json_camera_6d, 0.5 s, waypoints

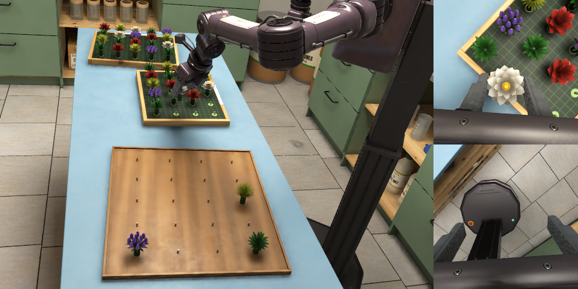R 268 -373 1594, -14 81 57, 42 -48 77, 110. L -111 -165 1359, -45 54 71, 63 -37 69, 45. Base. Camera 780, 14 -81 -57
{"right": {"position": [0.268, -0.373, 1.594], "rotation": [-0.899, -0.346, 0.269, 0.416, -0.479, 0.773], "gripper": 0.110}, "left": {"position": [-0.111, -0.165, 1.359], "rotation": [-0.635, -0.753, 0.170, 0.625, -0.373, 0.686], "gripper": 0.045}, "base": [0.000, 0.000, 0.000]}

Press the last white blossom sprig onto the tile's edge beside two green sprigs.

{"right": {"position": [0.269, -0.372, 1.593], "rotation": [-0.899, -0.346, 0.269, 0.416, -0.478, 0.774], "gripper": 0.110}, "left": {"position": [-0.115, -0.176, 1.373], "rotation": [-0.641, -0.750, 0.165, 0.619, -0.377, 0.689], "gripper": 0.032}, "base": [0.000, 0.000, -0.001]}
